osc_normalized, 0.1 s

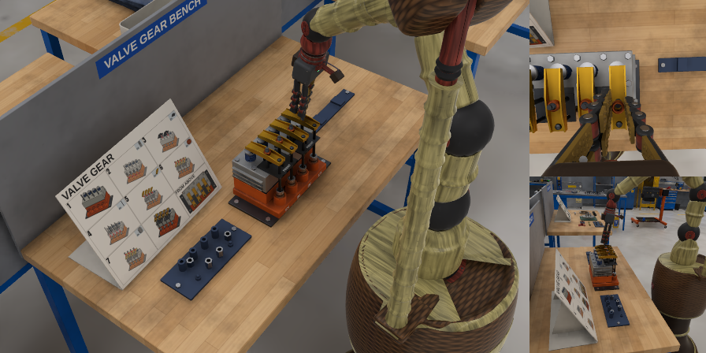R 537 -108 240, 16 2 -99, 16 -99 0, 18. Base. Camera -424 941 1451, 50 -47 -72, -70 -71 -2

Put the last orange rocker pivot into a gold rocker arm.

[-0.001, 0.001, -0.010, 0.000, 0.000, 0.000, 0.85, 0.000, 0.000, 0.000]
